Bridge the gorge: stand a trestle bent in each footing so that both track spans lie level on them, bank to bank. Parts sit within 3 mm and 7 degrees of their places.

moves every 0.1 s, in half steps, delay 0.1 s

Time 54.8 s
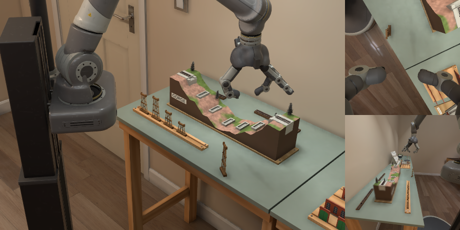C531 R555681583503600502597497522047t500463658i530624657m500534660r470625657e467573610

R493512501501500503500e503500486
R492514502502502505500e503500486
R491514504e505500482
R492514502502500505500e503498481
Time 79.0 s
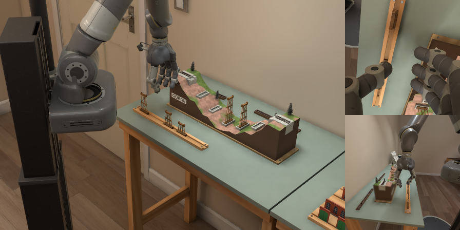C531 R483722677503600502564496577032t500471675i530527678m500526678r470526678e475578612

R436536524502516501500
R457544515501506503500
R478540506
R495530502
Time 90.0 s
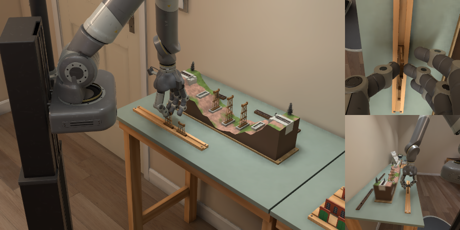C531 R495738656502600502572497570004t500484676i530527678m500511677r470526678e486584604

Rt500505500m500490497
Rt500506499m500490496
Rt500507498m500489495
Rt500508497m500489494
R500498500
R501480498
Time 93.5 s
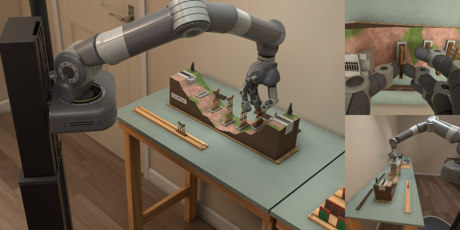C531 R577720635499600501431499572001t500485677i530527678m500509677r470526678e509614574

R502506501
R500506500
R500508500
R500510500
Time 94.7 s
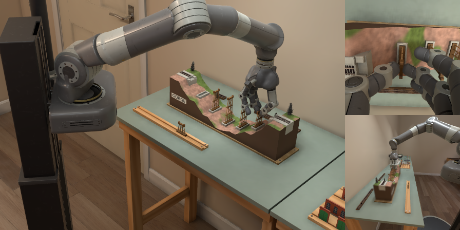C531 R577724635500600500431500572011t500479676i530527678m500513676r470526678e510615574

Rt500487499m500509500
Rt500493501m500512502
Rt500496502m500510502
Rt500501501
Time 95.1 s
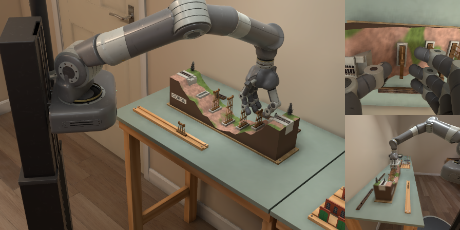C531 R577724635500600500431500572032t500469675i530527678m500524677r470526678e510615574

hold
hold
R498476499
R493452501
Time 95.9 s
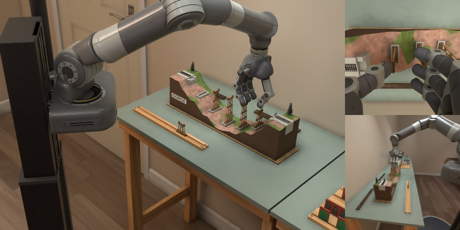C531 R568713636501600500438500579032t500471675i530527678m500526678r470526678e503605571

R430506507501546503500
R432514508502552501500
R433518506502552501500
R433520506501552503500e480478498
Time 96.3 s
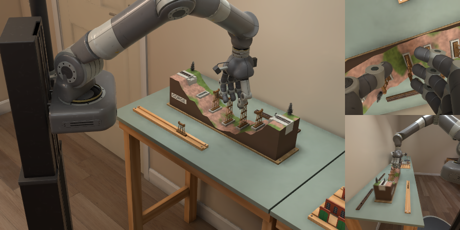C531 R554715637501600501467499594032t500471675i530527678m500526678r470526678e498599571

R434522507502554501500e482480499
R434524507502554501500
R433522506502554501500
R432522508502554501500
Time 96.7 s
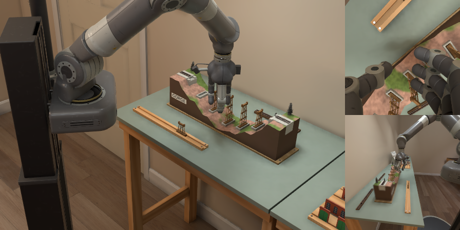C531 R540720639501600502508498600032t500471675i530527678m500526678r470526678e494594571

R434524507502552501500
R434526507502552501500
R434526507502554501500
R434528507502552501500e486482529
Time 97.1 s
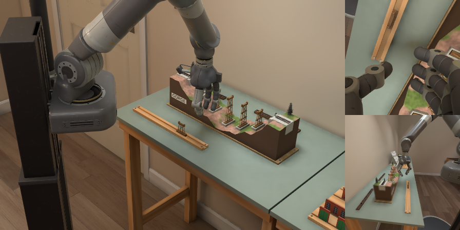C531 R523727641502600502551497586032t500471675i530527678m500526678r470526678e488587579

R437532506502542501500e493488530
R443536505500532500500e499494536
R453544506500520500500e511504538
R465550506500508500500e522514535
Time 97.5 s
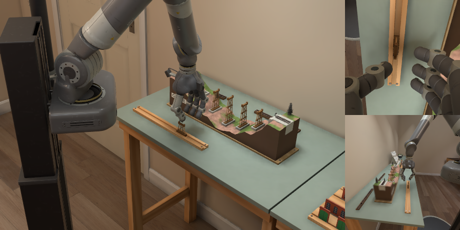C531 R510735642503600502571497570032t500471675i530527678m500526678r470526678e488586587

R481544501
R494534499
R498518499
hold
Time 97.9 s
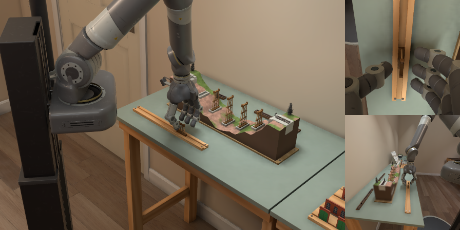C531 R508743642502600502572497569032t500471675i530527678m500526678r470526678e493589591

hold
hold
hold
Rt500514501m500492501
hold
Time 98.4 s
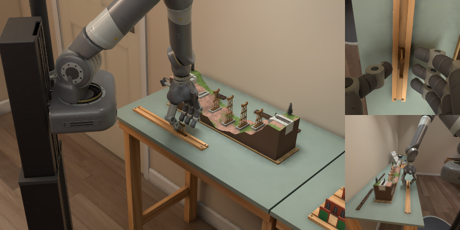C531 R508743642503600502572497569032t500471675i530527678m500526678r470526678e492589591

Rm500491500
Rm500489499
Rm500489498
hold
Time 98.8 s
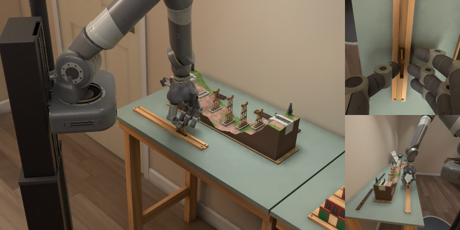C531 R508743642503600502572497569007t500484676i530527678m500515678r470526678e492589591

hold
Rt500502499m500494498
Rt500503498m500492497
Rt500504497m500490496
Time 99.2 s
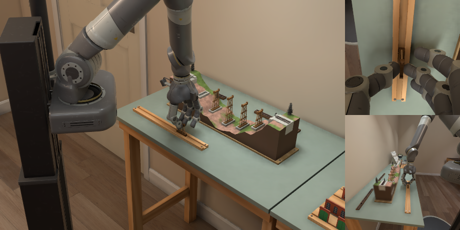C531 R508743642503600502572497569003t500484677i530527678m500510677r470526678e492589591

Rt500505497m500489496
Rt500506497m500489496
R500496500t500507497m500489495
R500482500
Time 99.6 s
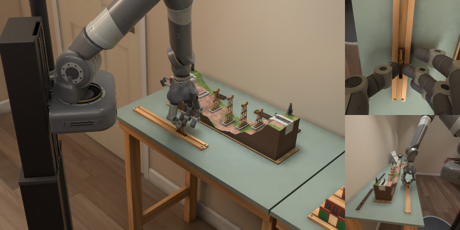C531 R508743642503600502572497569001t500484676i530527678m500508677r470526678e492589591

R501466503
R506460510500498500500
R510460519500492500500
R515464527500480500500
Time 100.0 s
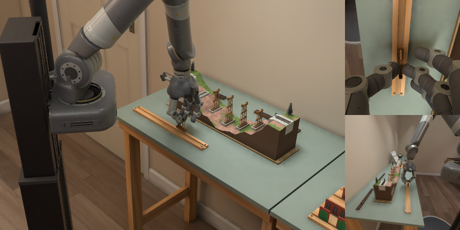C531 R509735644503600502571496571001t500484676i530527678m500508677r470526678e488585588

R517470532500468500500
R517474535499458502500
R518476537499452502500e520518488
R518478537499450502500e523520492
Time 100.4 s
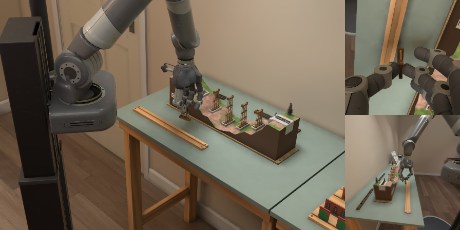C531 R512728651502600503549497587001t500484676i530527678m500508677r470526678e490587586

R518480537500448500500e522518498
R520480538500448500500e521518503
R520480538498450499500e521518507
R520482538498450499500
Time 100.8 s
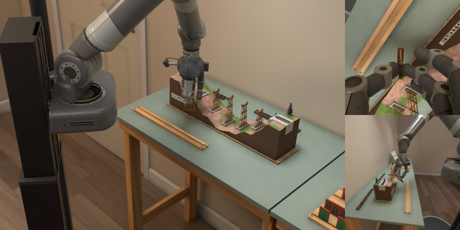C531 R517724660500600502512498599001t500484676i530527678m500508677r470526678e494591587

R519482540500448500500
R519482540500448500500
R519484540498450499500
R519484540498450499500
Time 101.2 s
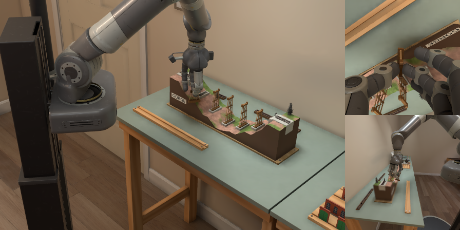C531 R521720669499600502472498596001t500484676i530527678m500508677r470526678e499595590

R521486541500450500500
R521488541501454498500
R521490541501460498500
R518498542498472499500e520526527
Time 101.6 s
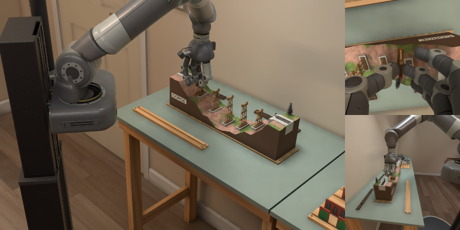C531 R525717678499600501439499580001t500484676i530527678m500508677r470526678e502599595

R517506539498484499500
R515518527500492500500
R507524513
R503516504
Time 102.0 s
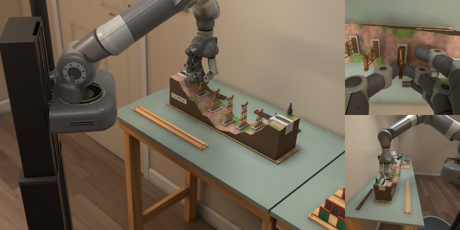C531 R529719685499600500431499572001t500484676i530527678m500508677r470526678e506604600

R500504500
hold
hold
R500502500505500503500
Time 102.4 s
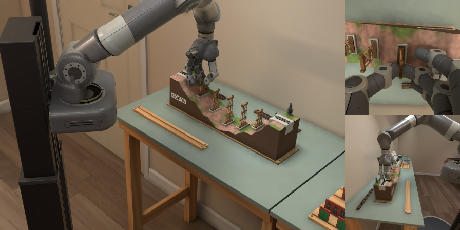C531 R529721685499600500431499572001t500484676i530527678m500508677r470526678e506605601

R500504500508500507500
R501506498
R501508498
R499510502
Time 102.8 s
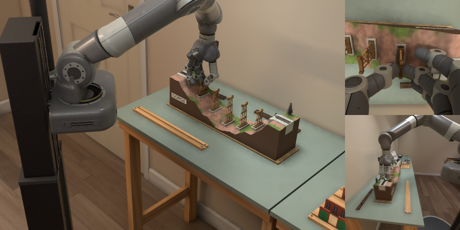C531 R529722685496600504431495572001t500484676i530527678m500508677r470526678e508607598

R500510500
R501508498
R500508500
hold
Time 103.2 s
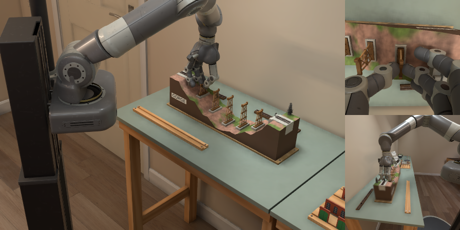C531 R529724685496600504431495572001t500484676i530527678m500508677r470526678e508608599

hold
hold
hold
Rt500485499m500507499
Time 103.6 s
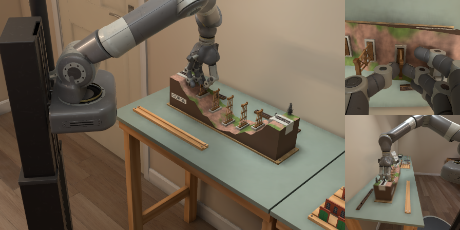C531 R529724686496600504431495572001t500484676i530527678m500508677r470526678e508608599

Rt500488498
Rt500489497m500507499
Rt500490500m500510501
Rt500496502m500512502
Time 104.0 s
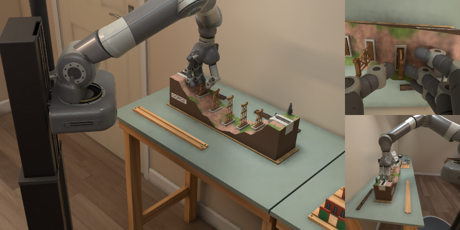C531 R529724686496600504431495572018t500473673i530527678m500515676r470526678e508608599

Rt500499502m500511502
hold
Rt500502501m500503501
hold
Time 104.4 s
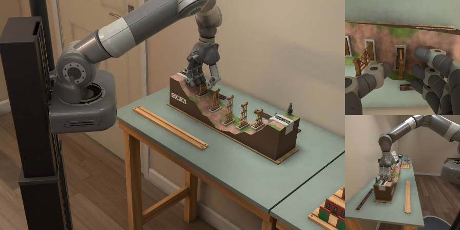C531 R529724686496600504431495572032t500471676i530527678m500526678r470526678e508608599

hold
R498480499
R497456501
R488434509500508500500
R475426520500516500500
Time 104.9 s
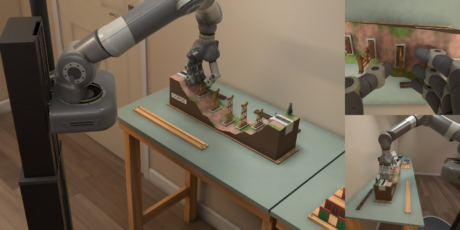C531 R528718686497600504431495573032t500471676i530527678m500527678r470526678e505603598

R467436530500522500500e476470510
R462452532499524502500
R470470525499522502500
R480482516500520500500
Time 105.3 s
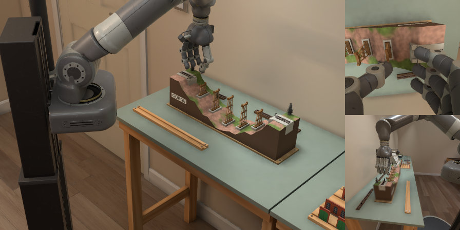C531 R521705692497600504444495583032t500471676i530527678m500527678r470526678e500597601

R491490509500512500500
hold
hold
hold
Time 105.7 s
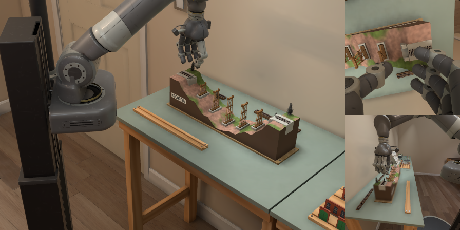C531 R519703694497600504451495587032t500471676i530527678m500527678r470526678e499596602

R496488503t500487496i500540504m500515495r500540505
R489478508t500489490i500598479m500508482r500598479
R479496518498506499500t500493484
R469522527496516498500t500500485m500498488
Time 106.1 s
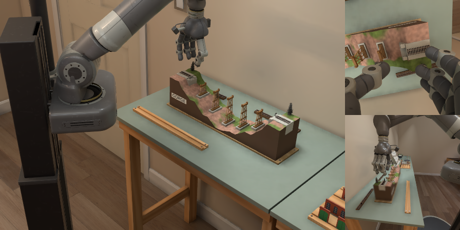C531 R518700695497600504451495587046t500463671i530590679m500533668r470588678e498595604

R467536532493528496500t500504490m500499496
R465538531490540497500t500503496m500502500
R466538529489546496500t500499505i500500499m500493497r500499501
R468538528489548496500t500493506i500501499m500498500r500501499e497518563
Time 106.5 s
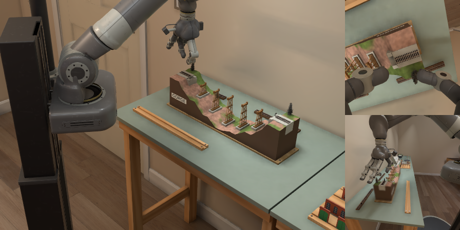C531 R510708702500600498475502597042t500468657i530624658m500533660r470624657e497597617

R468540528489548499500t500499500
R468540528488548500500t500502496
R470540529488548500500t500505496i500502498m500491497r500498502
R471542527488548500500t500501498i500503497m500501500r500501500
